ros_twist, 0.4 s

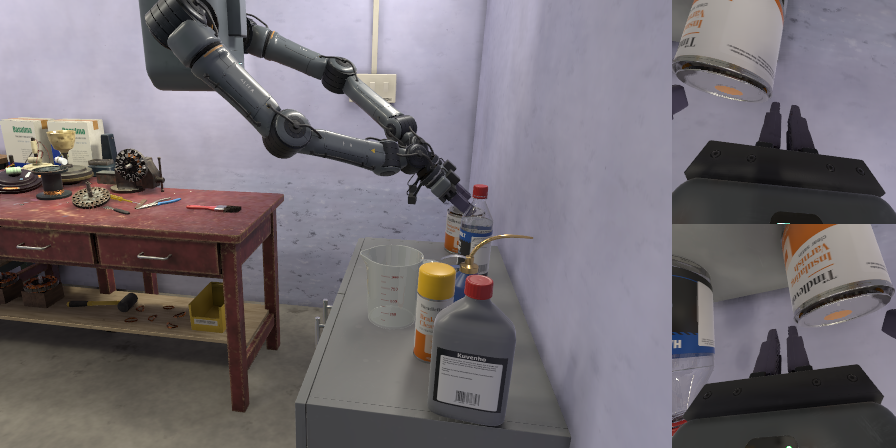R 744 -73 142, 76 -6 -64, 9 100 0, 14. L 755 70 143, 77 -6 -64, 8 100 0, 14. Base. Camera 493 -1365 520, -8 95 -32, 100 9 1

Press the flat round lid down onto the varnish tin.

right_twist: {linear: {x: 0.001, y: 0.032, z: 0.007}, angular: {x: 0.00, y: 0.00, z: 0.00}}
right_gripper: {position: 0.014}
left_twist: {linear: {x: -0.002, y: -0.031, z: 0.004}, angular: {x: 0.00, y: 0.00, z: 0.00}}
left_gripper: {position: 0.014}
cmd_vel: {linear: {x: 0.000, y: 0.000}, angular: {z: 0.000}}
